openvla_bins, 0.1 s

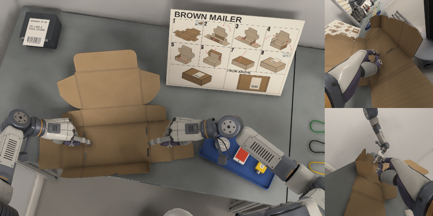R 16 109 1195, -51 30 81, -86 -16 -49, 0, tips 32 78 95, 29 109 121, 5 40 64, -10 38 59, -22 37 55. L -317 116 1284, 16 33 93, -99 10 14, 0, tips 33 -78 95, 29 -110 121, 5 -40 64, -10 -37 59, -22 -37 55. Camera 1245, -1 -33 -94

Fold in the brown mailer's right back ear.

138 115 133 128 134 135 0 128 128 128 128 128 128 128 128 128 128 128 128 128 128 128 128 128 128 128 128 128 0 128 128 128 128 128 128 128 128 128 128 128 128 128 128 128
